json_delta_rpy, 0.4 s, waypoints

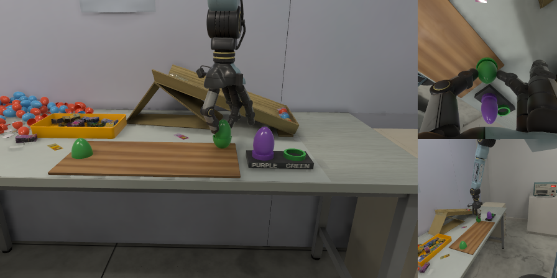R 701 -274 83, 0 0 -100, 76 -64 0, 38, tips 0 -32 176, 30 103 174, 0 30 178, -30 95 176. Camera -148 -324 355, 93 10 -35, 11 -99 1

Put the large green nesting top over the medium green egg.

{"arm": {"position": {"x": -0.4, "y": -0.7, "z": -13.7}, "rotation": {"roll": -0.1, "pitch": -0.3, "yaw": 0.0}, "grip": 0.15, "thumb": {"thumb_x": 0.0, "thumb_y": 7.2, "thumb_z": -1.5}, "index": {"index_x": 0.0, "index_y": 5.1, "index_z": -3.9}, "middle": {"middle_x": 0.0, "middle_y": -11.1, "middle_z": -2.7}, "ring": {"ring_x": 0.0, "ring_y": -0.1, "ring_z": 0.1}}}
